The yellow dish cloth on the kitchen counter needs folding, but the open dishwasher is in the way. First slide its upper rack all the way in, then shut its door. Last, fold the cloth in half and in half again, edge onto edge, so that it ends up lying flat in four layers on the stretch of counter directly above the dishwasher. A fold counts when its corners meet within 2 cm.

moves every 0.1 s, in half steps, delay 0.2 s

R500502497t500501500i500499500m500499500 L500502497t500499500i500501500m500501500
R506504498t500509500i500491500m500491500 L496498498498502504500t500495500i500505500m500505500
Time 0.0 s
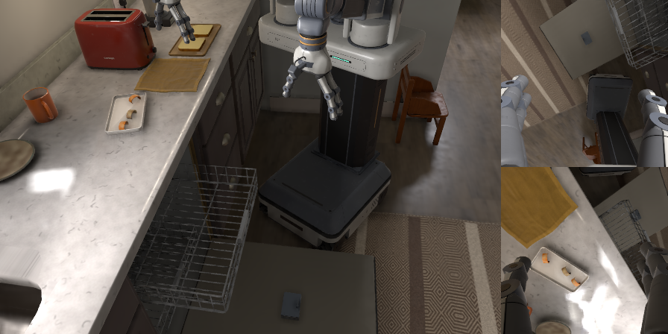C542 R431624546498600500574501433126t500425646i512574647m488574647e449574559 L528636456500600500426500567126t500575645i512426647m488426647e539584475

R514506499t500512500i500488500m500488500 L490494497496506511500i500505500m500505500
R526508500500498503500t500511500i500489500m500489500 L483484498490512520500t500495500i500505500m500505500
R538512503t500508499i500490499m500490499 L476474498484520528500t500496500i500504500m500504500
R549514505500498503500t500507500i500489500m500489500 L469468499481524535500t500496500i500505500m500505500
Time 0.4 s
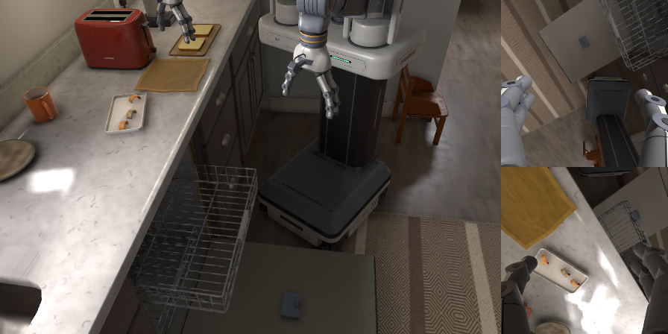C542 R434625546498600499574501433108t500436646i512562647m488562647e452575560 L526634456492600496429497571121t500570646i512431647m488431647e541583477

R553516507498498501500t500506500i500489500m500489500 L464466500480526539500i500504500m500504500
R555516505497498502500t500506500i500488500m500488500 L463464498479526542500t500497500i500504500m500504500
R556516507498498504500t500507500i500489500m500489500 L463464498479526542500t500497500i500504500m500504500
R556516507t500508500i500489500m500489500 L465464497478526543500t500497500i500504500m500504500
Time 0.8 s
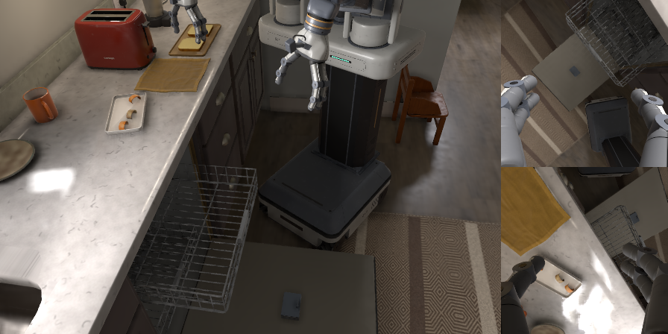C542 R445628548496600498575502434088t500444646i512549647m488549647e463578564 L518625456464592485446492584111t500566646i512437647m488437647e549580484

R555516505500498503500t500508500i500488500m500488500 L463466498478528543500t500497500i500504500m500504500
R555516505497498502500t500509500i500488500m500488500 L463466498479528542500t500497500i500504500m500504500
R555518505497498502500t500509500i500488500m500488500 L462466497479526542500t500497500i500504500m500504500
R555518505500498503500t500509500i500495500m500495500 L462466497479526542500t500497500i500504500m500504500
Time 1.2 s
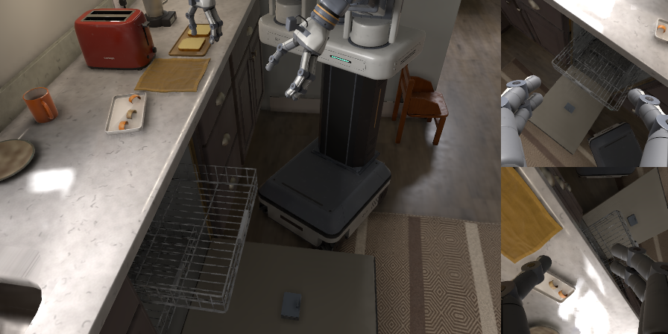C542 R457631551493600496576503435065t500453646i512536647m488536647e476582568 L509617457434573482467493594103t500562646i512442647m488442647e557583486

R556516507500498503500t500510500i500495500m500495500 L462466497479528542500t500497500i500504500m500504500
R552514508498498501500t500512500 L465468497480526539500t500497500i500504500m500504500
R546514504498498501500t500503499i500495499m500495499 L469472496481522535500t500497500i500504500m500504500
R534512501t500512497i500489497m500489497 L475480497487516528500t500496500i500504500m500504500
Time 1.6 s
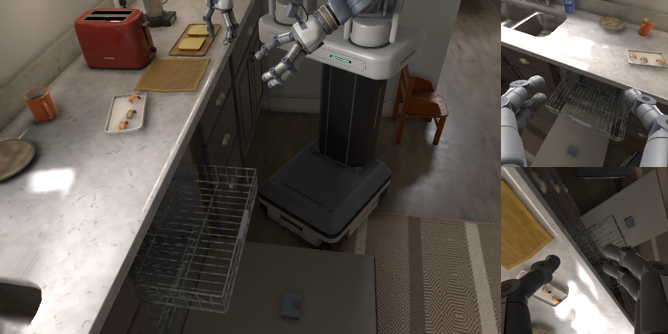C542 R469634553491599495577504436046t500465646i512529647m488529647e487585572 L500608457413548488487502599095t500558646i512446647m488446647e561589484

R523508500t500503499i500498499m500498499 L484488495490510520500t500496500i500505500m500505500
R513504500500500500500t500511498i500495499m500495499 L492494496495506509500t500496500i500505500m500505500
Rt500499501i500506501m500506501 L498500497t500496500i500505500m500505500
R500502497i500505501m500505501 Li500505500m500505500
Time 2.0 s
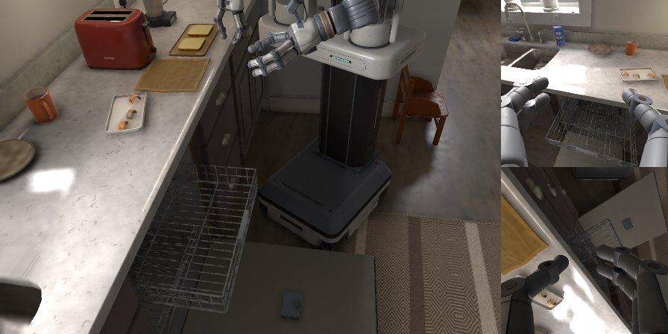C542 R474635554490599494577504437032t500473644i512523645m488523645e492587574 L496604457406533492495509599085t500554646i512451647m488451647e561593482

L499504496501500502500t500496500i500505500m500505500
L499504496t500496500i500505500m500505500
Lt500496500i500505500m500505500
Lt500496500i500505500m500505500
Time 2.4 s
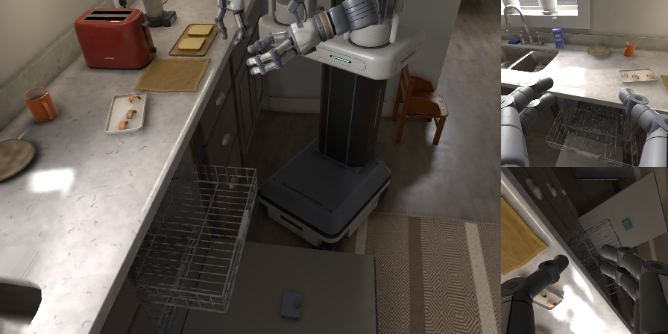C542 R475635554490599494577504437038t500472645i512527646m488527646e492587574 L496604457406533493495509600075t500549646i512457647m488457647e561593481

R501502494 Lt500496500i500505500m500505500
R499504493 L499506496t500496500i500505500m500505500
Lt500496500i500505500m500505500
Lt500496500i500505500m500505500
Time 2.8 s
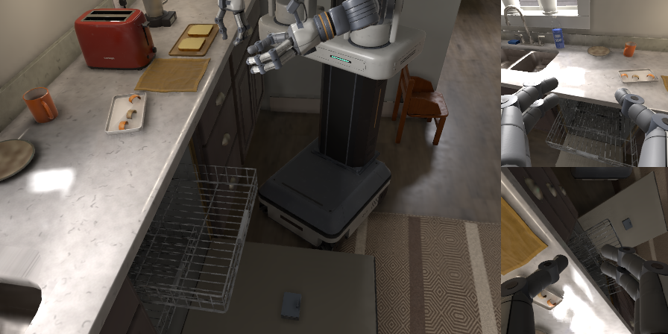C542 R474636553490599494577504437038t500472645i512527646m488527646e492587573 L496604456406533492495509600065t500545646i512462647m488462647e561593481

L501504494t500495500i500505500m500505500
Lt500495500i500505500m500505500
Lt500495500i500505500m500505500
Lt500495500i500505500m500505500
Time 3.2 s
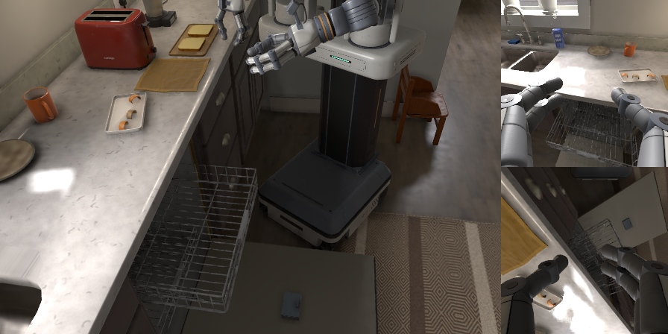C542 R474636553490599494577504437038t500472645i512527646m488527646e492587573 L496604456406533493495509600055t500540646i512468647m488468647e561593481

Lt500495500i500505500m500505500
Lt500495500i500505500m500505500
Lt500494500i500505500m500505500
Lt500494500i500505500m500505500
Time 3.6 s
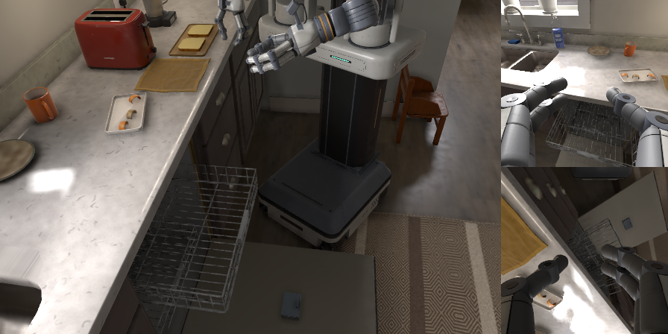C542 R474636553490599494577504437038t500472645i512527646m488527646e492587573 L496604456406533493495509600043t500534646i512473647m488473647e561593481

Lt500494500i500505500m500505500
Lt500494500i500505500m500505500
Lt500494500i500505500m500505500
Lt500494500i500505500m500505500
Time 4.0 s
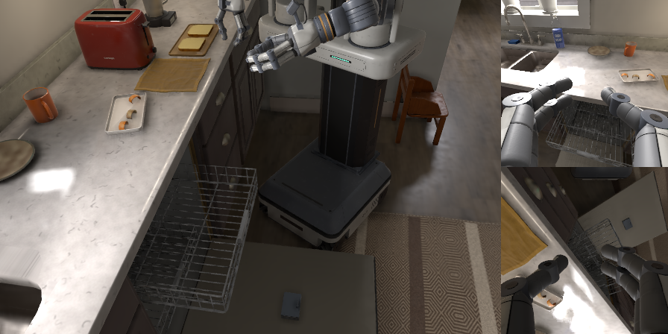C542 R474636553490599494577504437038t500472645i512527646m488527646e492587573 L496604456406533493495509600031t500527646i512479647m488479647e561593481

Lt500494500i500505500m500505500
Lt500494500i500506500m500506500
Lt500494500i500506500m500506500
R502504496 L500506497t500494500i500506500m500506500
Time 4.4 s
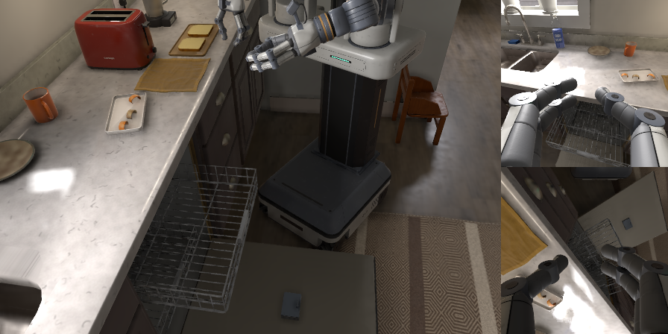C542 R474636553490599494577504437038t500472645i512527646m488527646e492587573 L496604456406533493495509600018t500520646i512485647m488485647e561593481

R502510496e501508514 L500512497t500494500i500506500m500506500e498502517
R500518497e500516516 L500518497t500494500i500506500m500506500e498508517
R500524497e500522516 L499524496t500494500i500506500m500506500e497516515
R500530497e500528516 L499530496t500494500e500522516
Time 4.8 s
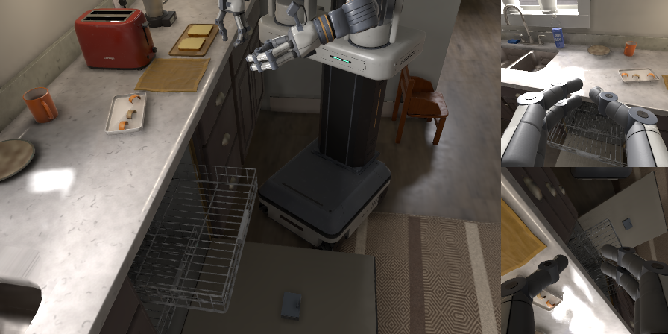C542 R475638553490599494577504437038t500472645i512527646m488527646e493589573 L496606456406533493495508600004t500513646i512492647m488492647e561595481

R499534496e500534516 L500536497i500501499m500501499e498528514
R499540496e498538514 L500542497t500492496i500507497m500507497e500534516
R500546497e500544516 L499548496t500484492i500513494m500513494e500538516
R500554497e501550517 L499554496t500475484i500520489m500520489e498542514
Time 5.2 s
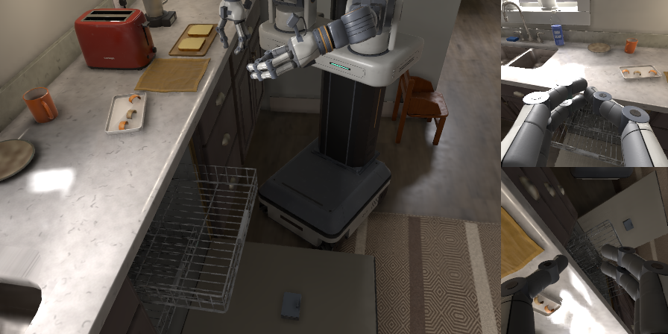C542 R475645553490599494577504437038t500472645i512527646m488527646e492597573 L496614456406533492495509600000t500506645i512496646m488496646e561603481

R500554497e501550514 L500554497t500480487i500516491m500516491e498544517
R500544497e501542514 L500546497t500488493i500510495m500510495e500536516
R500540497e501538514 L500540497t500495497i500505498m500505498e498532514
R500540497e501538514 L500540497t500501500i500499500m500499500e498532514
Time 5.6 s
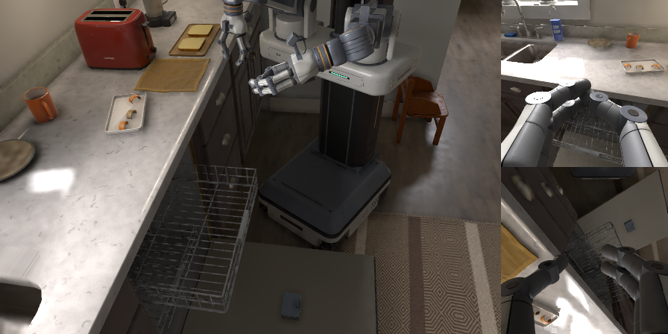C542 R475655553490599494577504437038t500472645i512527646m488527646e493607574 L496624456406533493495509600000t500503643i512499645m488499645e561613481

R499540496e500538513 L500540497t500502501i500498501m500498501e498530514
R499534496e500532513 L499536496t500501500e498526514
R500536497e500534513 L499538496e498530514
R500540497e501538514 L500540497e498532514
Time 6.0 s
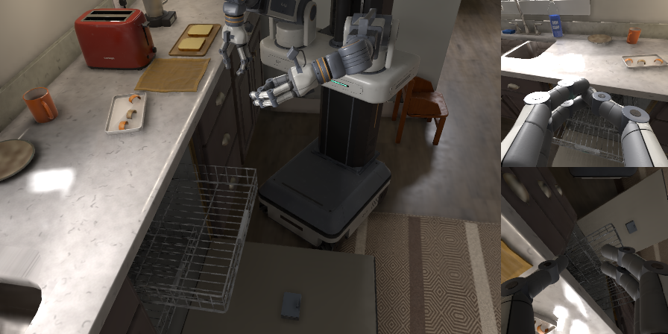C542 R475663553490599494577504437038t500472645i512527646m488527646e493615574 L496632456406533492495509600000t500505644i512497646m488497646e561621481

R500544497e501540514 L500544497e500534516
R500538497e501536514 L502540496e500530513
R500536497e500534513 L500538497e500530513
R500536497e500534513 L500536497e498528514
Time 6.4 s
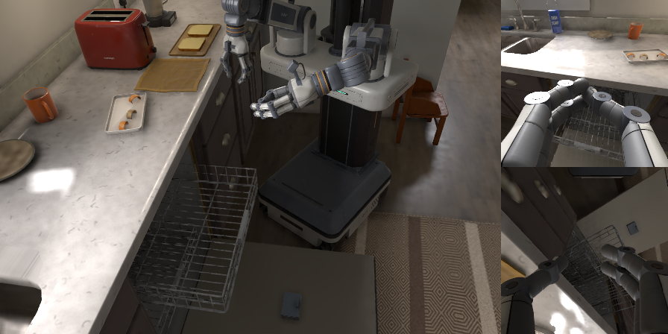C542 R475672553490599494577504437038t500472645i512527646m488527646e493623574 L496640456406533493495509600000t500506644i512497646m488497646e561629481

R500534497e500532513 L500536497e498528514
R500534497e500532513 L500534497e500526513
R500532497e500530513 L500534497e498526514
R500536497e500534513 L499538496i500501500m500501500e497528512
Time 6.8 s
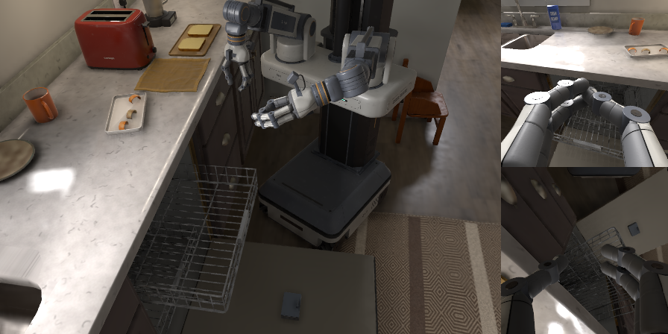C542 R475679553490599494577504437038t500472645i512527646m488527646e493630574 L496648456406533493495509600000t500506644i512497646m488497646e561636482

R500534497e500532513 L499534496e499526511
R500536497e500534513 L500536497t500499500e498526514
R499536498e500534513 L500536497e498528514
R499538498e500536513 L500540497e498532514
